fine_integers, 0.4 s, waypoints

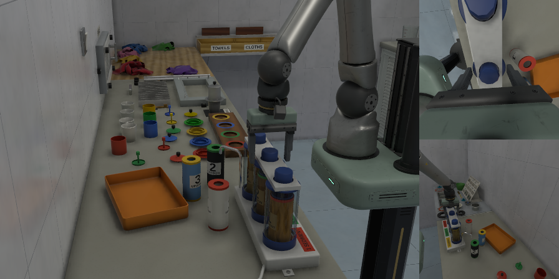R 350 208 204, 0 0 -100, 100 1 0, 78. Base. Camera 635 1209 660, -12 -92 -37, -99 13 0
35005,20771,20358,-22078,-22345,24,7800,0,0,0

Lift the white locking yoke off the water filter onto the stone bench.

35001,20773,20652,-22081,-22343,21,4800,1,0,0
